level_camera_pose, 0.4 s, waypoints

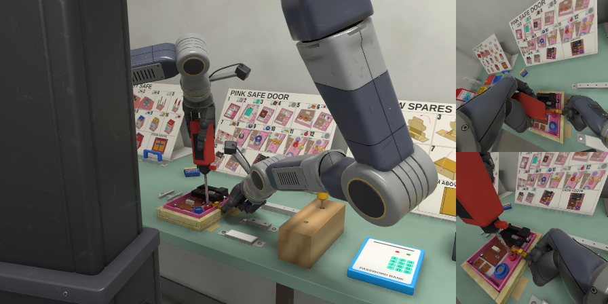R -9 400 924, -62 74 26, 39 0 92, 0, tips 21 44 81, 17 48 124, 6 44 75, -10 40 66, -22 39 60. L -49 233 933, 4 100 0, 0 0 -100, 33, tips -3 -22 122, 22 -66 125, 6 -74 125, -14 -72 121, -28 -84 110. Base. Camera 428, 0 27 96, 100 1 0
R498600481438574526539500592000t500500500i500500500m500500500r500500500l500500500 L488558483504600500500500400033t500500500i500500500m500500500r500500500l500500500 B500500500

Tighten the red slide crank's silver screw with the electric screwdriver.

Rr500499500l499500501 L488559483503600499526499403018t532456481i498516495m498517494r502509498
